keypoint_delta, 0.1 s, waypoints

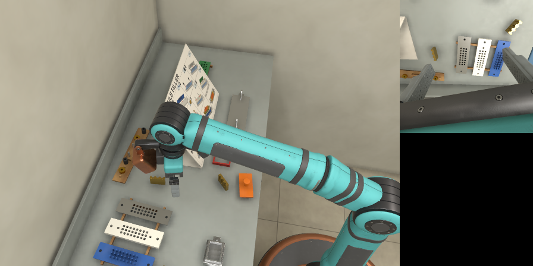R -65 875 567, 0 100 0, 6 0 -100, 110. Base. Camera 1185, 0 77 64, 100 -1 0

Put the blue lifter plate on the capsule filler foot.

R500500501500500500500500500 B504516500
